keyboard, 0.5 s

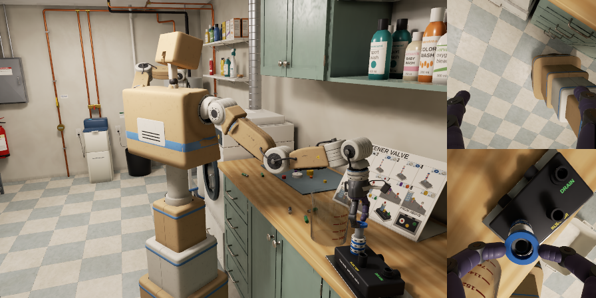R 403 495 922, 9 99 -8, -65 0 -76, 35, tips 0 -26 130, 0 26 130. L -244 366 1964, 0 100 0, 73 0 -68, 126, tips 0 75 146, 0 -74 147. Base. Camera 642, -1 26 97, 100 2 0

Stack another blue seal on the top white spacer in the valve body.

R> f30 x15 thumb 0 1 -1 index 0 0 1
